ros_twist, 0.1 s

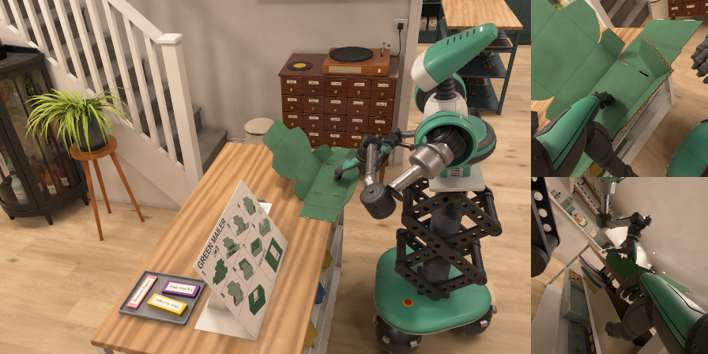R 282 -189 763, 38 58 -72, 23 70 68, 56, tips 15 11 125, 21 83 126, 4 82 126, -13 83 121, -28 85 109. L 354 19 820, -17 7 -98, -92 34 18, 96, tips 15 28 114, 21 -122 114, 4 -123 115, -12 -123 111, -28 -118 92. Base. Camera 248 1603 1884, 25 -80 -55, -96 -26 -6

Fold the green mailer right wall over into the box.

right_twist: {linear: {x: 0.030, y: 0.014, z: -0.172}, angular: {x: 0.00, y: 0.00, z: 0.00}}
right_gripper: {position: 0.056}
right_thumb: {thumb_x: 0.000, thumb_y: 0.000, thumb_z: 0.000}
right_index: {index_x: 0.000, index_y: 0.000, index_z: 0.000}
right_middle: {middle_x: 0.000, middle_y: 0.000, middle_z: 0.000}
right_ring: {ring_x: 0.000, ring_y: 0.000, ring_z: 0.000}
right_little: {little_x: 0.000, little_y: 0.000, little_z: 0.000}
left_twist: {linear: {x: 0.000, y: 0.000, z: 0.000}, angular: {x: 0.00, y: 0.00, z: 0.00}}
left_gripper: {position: 0.096}
left_thumb: {thumb_x: 0.000, thumb_y: 0.000, thumb_z: 0.000}
left_index: {index_x: 0.000, index_y: 0.000, index_z: 0.000}
left_middle: {middle_x: 0.000, middle_y: 0.000, middle_z: 0.000}
left_ring: {ring_x: 0.000, ring_y: 0.000, ring_z: 0.000}
left_little: {little_x: 0.000, little_y: 0.000, little_z: 0.000}
cmd_vel: {linear: {x: 0.000, y: 0.000}, angular: {z: 0.00}}
